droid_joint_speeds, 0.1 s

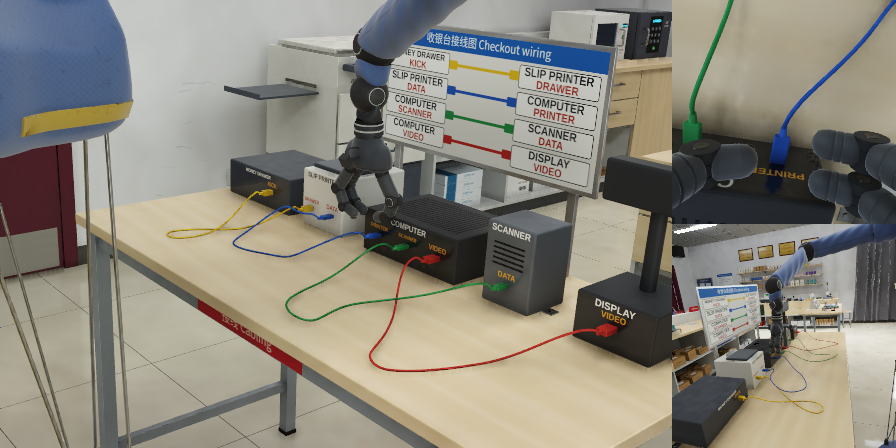R joints 86 28 -116 94 -62 -9 68, 769 -125 888, 6 0 -100, 4 100 0, 36, tips 0 -30 159, 15 28 160, -15 29 160. Torso joints 889. Base. Camera -562 -1204 1426, 72 63 -31, 67 -74 4

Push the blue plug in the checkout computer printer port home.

[0.06, -0.08, 0.13, 0.32, -0.18, -0.11, 0.45, 0.63, 0.000, -0.052, 0.070, 0.000, 0.062, 0.080, 0.000, 0.057, 0.080, -0.001, 0.000, 0.000, 0.00]
